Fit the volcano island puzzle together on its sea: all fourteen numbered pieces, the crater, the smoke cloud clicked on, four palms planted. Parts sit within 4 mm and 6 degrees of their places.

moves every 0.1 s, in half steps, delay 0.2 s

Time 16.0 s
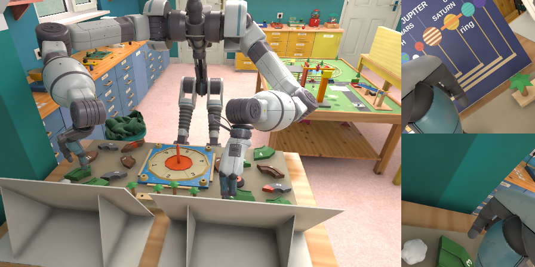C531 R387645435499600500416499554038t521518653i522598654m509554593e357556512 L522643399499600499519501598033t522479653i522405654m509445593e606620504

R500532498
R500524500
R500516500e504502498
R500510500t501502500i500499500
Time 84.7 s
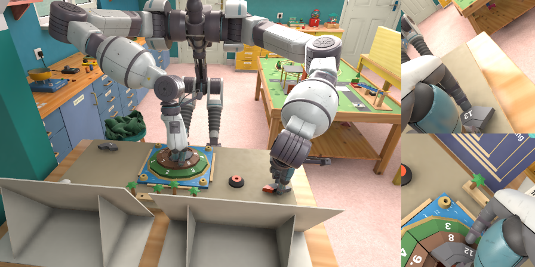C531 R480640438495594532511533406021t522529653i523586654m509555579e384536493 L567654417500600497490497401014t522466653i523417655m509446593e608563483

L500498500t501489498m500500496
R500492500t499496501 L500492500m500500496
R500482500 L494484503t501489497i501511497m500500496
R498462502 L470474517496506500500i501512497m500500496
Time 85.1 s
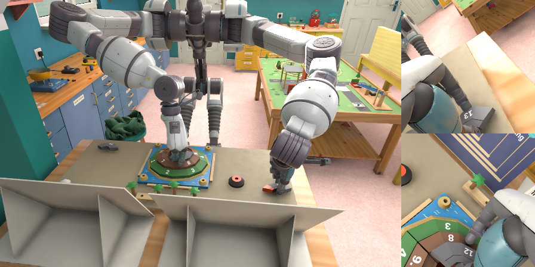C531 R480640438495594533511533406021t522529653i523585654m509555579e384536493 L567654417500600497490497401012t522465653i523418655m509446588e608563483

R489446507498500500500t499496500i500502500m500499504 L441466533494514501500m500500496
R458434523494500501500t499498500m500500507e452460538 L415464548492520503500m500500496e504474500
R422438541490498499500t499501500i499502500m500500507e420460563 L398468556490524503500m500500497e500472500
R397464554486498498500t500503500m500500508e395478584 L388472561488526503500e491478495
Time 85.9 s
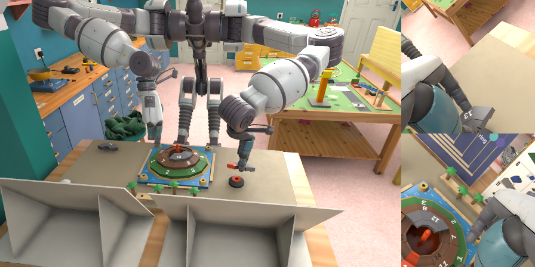C531 R457625450496598520512520403024t521527653i522588654m509555591e361528512 L534642433494599485466484407013t522465653i523418655m509446579e608555482

R388534561486498498500e405546627 L390480561491526507500e455492477
R390536561484496498500e415550638 L390482561491526507500e449492475
R390536558484496498500e422554650 L392484558491524509500e443492474
R390538559486498498500e433558660 L403490551493522509500e443496476
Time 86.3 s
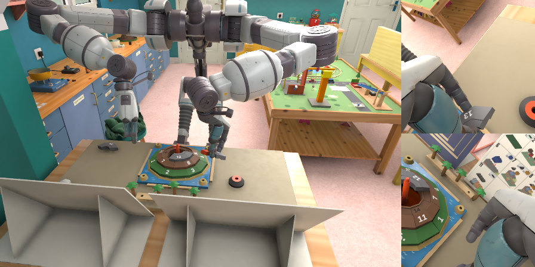C531 R433632462498600509514509401024t521527653i522589655m509554593e339536538 L510638446487597479449475417013t522465653i523418655m509445579e600553478

R392536556485498496500e448560667 L418494543495520507500e447500480
R403532551485498496500e463562659 L443502530496514504500e462504486
R418528543488498497500e481556639 L466508520498508504500
R441520531492500499500 L487508509
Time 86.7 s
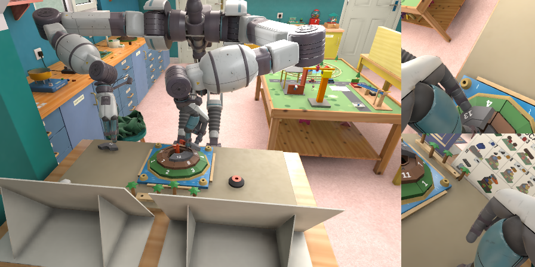C531 R409639474500600497517497401024t521527653i522589655m509554593e324549572 L490636456479595476438468428013t522465653i523418655m509445579e588551473

R462512518496500500500 L496504500500502502500
R483506508498500500500 L502502498
hold
hold
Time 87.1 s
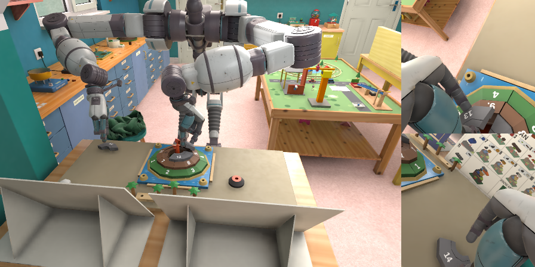C531 R398643480501600491517491402024t521527653i522589655m509554593e321557594 L487637458477594476437467430013t522465653i523418655m509445579e585552472

hold
L496502498502500502500
L494504497503500506500
L496506496
L498508496
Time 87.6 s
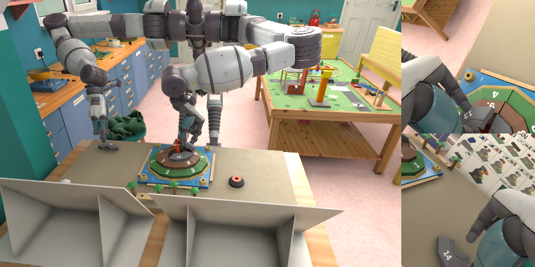C531 R398643480501600491517491402024t521527653i522589655m509554593e321557595 L487637458477594477437467430013t522465653i523418655m509445579e585553472

L498508498
L498508500
L500504500
hold
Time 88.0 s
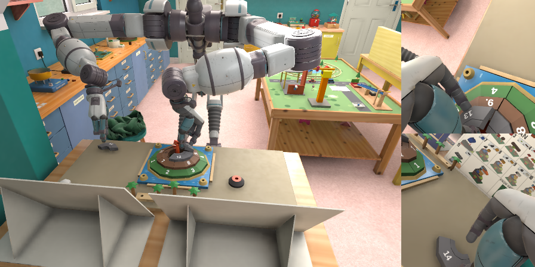C531 R398643480501600491517491402024t521527653i522589655m509554593e321557595 L486639457475594477438466430013t522465653i523418655m509445579e585554472

hold
hold
R500508498 L500502500t501494499i501506499
R500520498 Lt499500500i500501500
R502536498 L500502500t500501500i500499500
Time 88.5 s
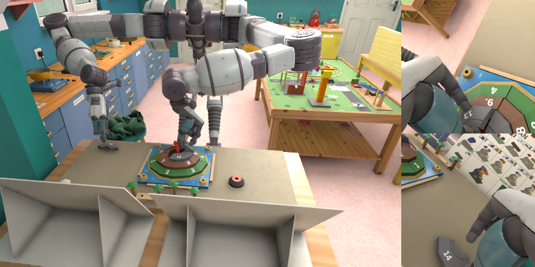C531 R398643480501600491517491402024t521527653i522589655m509554593e321557595 L486639457475594477438466430013t522465653i523418655m509445579e585555472

R502546500
R500540500 Lt500500499i500499500
R498528500t500502500i500499500 Lt500501500i500498500
R500514500t500505500i500496500 Lt500503500i499496500
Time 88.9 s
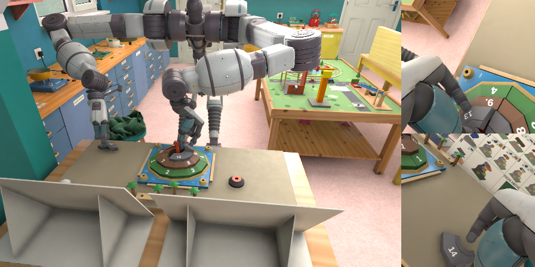C531 R398650480501600491517491402024t521527653i522589655m509554593e322557592 L486639457475594477438466430015t521467653i523417655m509445579e585555472

Rt500505500 Lt500504500i499496500
R500502500498500500500t500505500i500496500
Rt500505500i500496500 Li500499500
Rt500501500i500501500 Lt500504501i500501500
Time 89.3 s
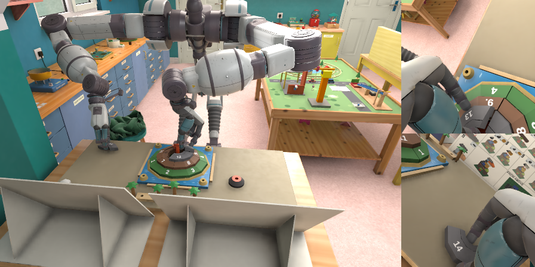C531 R398654480501600491517491402019t521531653i522586655m509554593e322558590 L486639458475594477438466430018t522468653i522413655m509445579e585555472

Rt500505499i500496499m500500499
Rt501509498i502491498m500499496
R500496498t501512497i502487497 L500494498
R504486498500496500500t501512497m500500496 L500486498t500504500
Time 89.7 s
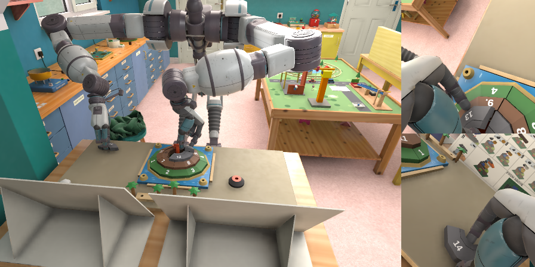C531 R398654480501600490517490402017t521532654i523585655m509554593e322558591 L486639458475594477438466430019t522468653i522413655m509445579e585555472

R527472487496480500500t501513497i501488497m500500496 L505472493502492498500t500504500
R555462474494462499500m500500496 L516464484504480496500t500505500i500499500
R576464463491446495500m500500496e506482443 L542478459509456493500t500505501i500498500m500501506e521488508
R586470458491438493500m500500496e509472422 L566500438515432490500t500502500m500502509e534500512
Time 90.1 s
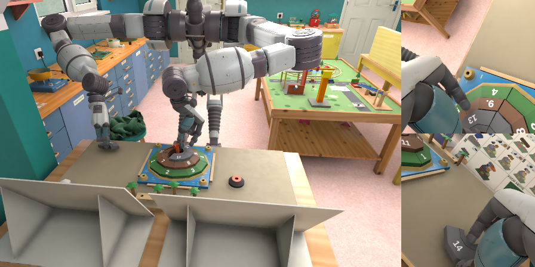C531 R400651479501599489523489403014t521534653i523583654m509554587e322558590 L487636457476594477439467428020t522470653i522414655m509445579e586554472

R580476459491444495500e513466416 L571512432517424492500t500499500m500501509e540514516
R565482467493454495500m500500496 L565516436515430494500t500499500i500499500m500499507e536522514
R553486474495460492500e517470432 L562516441516434496500m500499505e534520514
R546488477495464492500e515488440 L566520440518430498500e538524518
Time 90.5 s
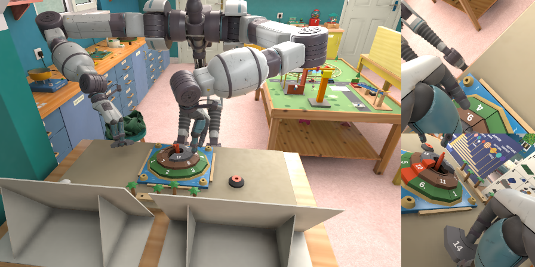C531 R417644471509599485559483421014t521534653i523583654m509554582e323552575 L499635446491597479474477406024t522474653i522412655m509447587e592554474

R545488475495466494500m500502499e517510450 L573520432518422502500e545526521
R549490474497464494500e515528450 L573520432517426504500e543526521
R555488472497460492500 L560518445513440505500e536522520
R559486471497458492500 L549516456511452505500e532518521
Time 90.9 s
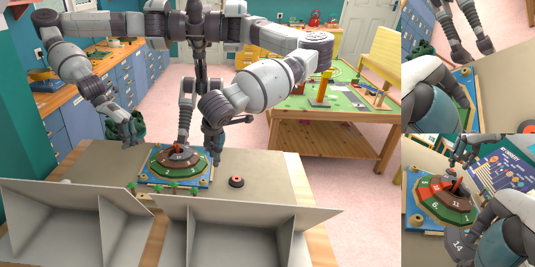C531 R428641465517598485578478441015t521534653i523583654m509554579e327550562 L514638433501600491526491404025t522473653i522411655m509446592e599558478

R572484464497448490500 L540512465508460503500
R593484451497434488500 L531508470504468504500
R601484447498430484500e576560369 L520506480502480504500
R593488451500436486500e585546374 L511506491
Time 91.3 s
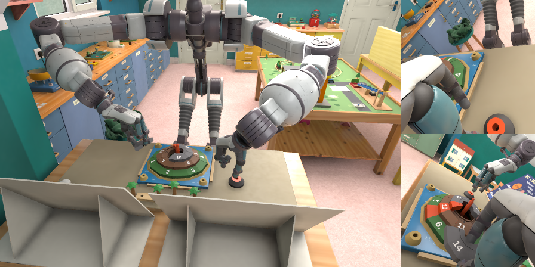C531 R442638459525596491591473470015t521534653i523583654m509556579e332558548 L525642423500600501561501421025t522473653i522411655m509446592e606563481

R570496464499450490500e576534401
R544504477499468494500e555524436
R521508490500484498500e530512466
hold
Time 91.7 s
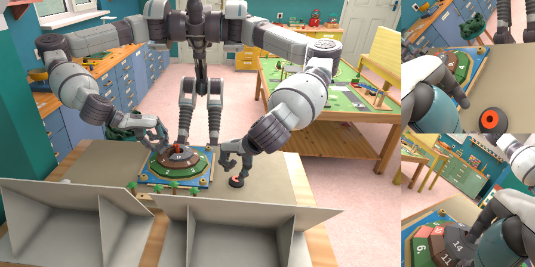C531 R461636449536593504592464514015t521534653i523583654m509556579e349568522 L528643421498600502568503427025t522473653i522411655m509446592e608564483

R500500500500500500500
hold
R500500500
R504502500
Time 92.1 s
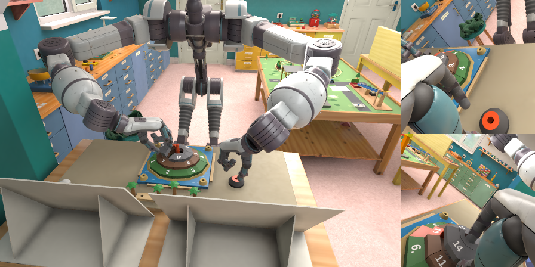C531 R464637448536593507591463520015t521534653i523583654m509556579e353570518 L528642421498600502568503427025t522473653i522411655m509446592e608564483

R508504499502502498500
R508506497
R506510497502502498500
R504510500
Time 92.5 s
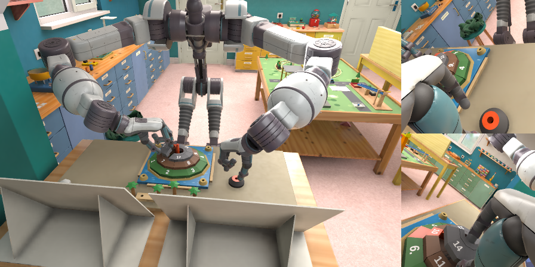C531 R465637448537593507591462519015t521534653i523583654m509556579e353571518 L528642421498600502568503427025t522473653i522411655m509446592e608564483

R502510502
Rt503513497
R500502500
hold
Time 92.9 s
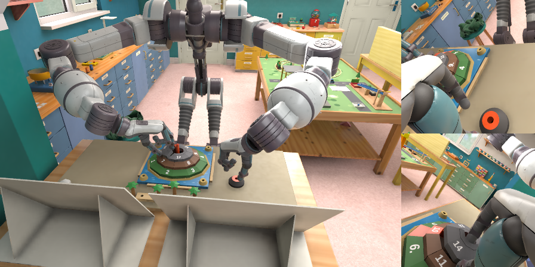C531 R466639448538592508590461518015t521534653i523583654m509556579e354572517 L528642421498600502568503427025t522473653i522411655m509446592e608564483

hold
R500502500t501509498i501492498 L500510500
Rt500502500i500498500 L500522502
Rt500499500i500501500 L500538502500498500500e496512498
L500548500
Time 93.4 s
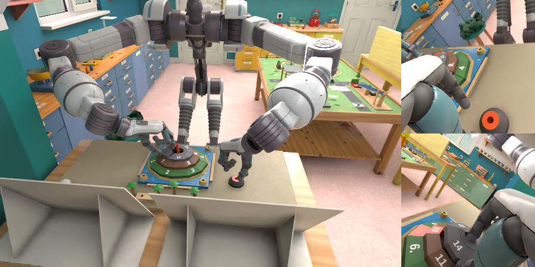C531 R466639448538592508590461518015t522534653i523584654m509556579e354572517 L528643421498600502568503427025t522473653i522411655m509446592e608565483

R500504498t500499500 L500544500
Rt500499500i500500499 L500530500
Rt500495500i500503500 L500512500498500500500
Rt500494500 L500506500
